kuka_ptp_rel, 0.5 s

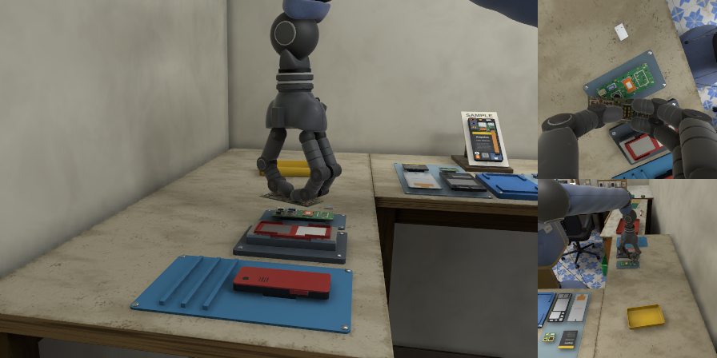R joints 124 35 -119 114 -71 23 15, 691 -172 50, -3 1 -100, -87 49 3, 11, tips 0 -17 159, 15 16 160, -15 15 160. Torso joints 462. Camera 573 552 251, 22 -95 -23, -97 -22 1

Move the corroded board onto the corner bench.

PTP_REL {A1 0.23, A2 4.97, A3 -1.41, A4 -1.82, A5 -2.59, A6 -1.45, A7 13.39}
GRIP(0.0)
SET_torso({t1 1.1})
